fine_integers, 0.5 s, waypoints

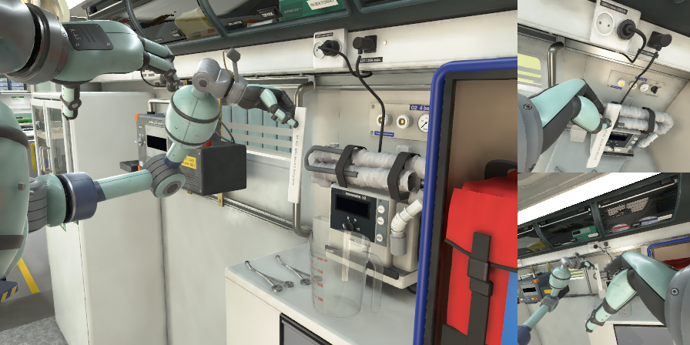R 411 -37 436, -25 81 -54, 76 51 42, 96, tips 15 -12 123, 21 106 124, 4 106 125, -13 107 122. L 605 419 364, 70 -31 -64, -49 -87 -11, 0, tips 16 -37 124, 16 -55 125, 6 -45 62, -10 -43 56. Camera 651 -528 436, -13 97 -19, 99 14 0
41129,-3701,43599,-8619,-21597,-9978,9600,1493,-1201,12307,2112,10563,12425,394,10632,12533,-1255,10667,12163,60523,41925,36419,26358,-7591,12733,0,1566,-3652,12418,1616,-5514,12529,632,-4472,6227,-1003,-4333,5561

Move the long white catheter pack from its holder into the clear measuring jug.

41147,-3672,43537,-8612,-21599,-9971,9600,1492,-1200,12307,2112,10562,12425,393,10631,12533,-1256,10666,12164,71352,29991,34888,25192,-10691,12179,0,1839,-4838,12018,1755,-4572,12207,629,-4475,6221,-1002,-4341,5564
